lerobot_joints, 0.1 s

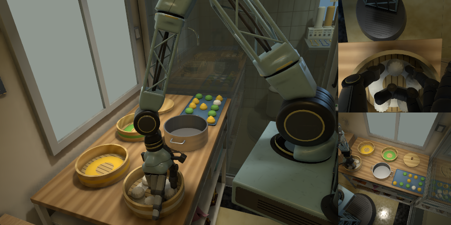R joints -4 32 26 134 -16 28 -56, 412 207 39, -20 1 -98, -14 99 4, 53, tips 0 -38 175, 30 129 153, 0 39 178, -30 -25 119. Torso joints 486. Camera 11 672 654, 55 -70 -45, -81 -58 -8
{"j1.pos": -4.0, "j2.pos": 32.0, "j3.pos": 25.8, "j4.pos": 133.9, "j5.pos": -16.3, "j6.pos": 28.1, "j7.pos": -55.8, "grip.pos": 35, "thumb_x.pos": 0.0, "thumb_y.pos": -38.2, "thumb_z.pos": 175.3, "index_x.pos": 30.3, "index_y.pos": 128.9, "index_z.pos": 152.9, "middle_x.pos": 0.0, "middle_y.pos": 38.5, "middle_z.pos": 178.2, "ring_x.pos": -30.3, "ring_y.pos": -25.3, "ring_z.pos": 119.3, "t1.pos": 485.7}

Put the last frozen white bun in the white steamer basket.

{"j1.pos": -0.8, "j2.pos": 28.0, "j3.pos": 28.8, "j4.pos": 134.0, "j5.pos": -13.8, "j6.pos": 32.1, "j7.pos": -58.1, "grip.pos": 35, "thumb_x.pos": 0.0, "thumb_y.pos": -38.5, "thumb_z.pos": 175.3, "index_x.pos": 30.3, "index_y.pos": 129.0, "index_z.pos": 152.8, "middle_x.pos": 0.0, "middle_y.pos": 38.6, "middle_z.pos": 178.1, "ring_x.pos": -30.3, "ring_y.pos": -25.2, "ring_z.pos": 119.2, "t1.pos": 485.9}
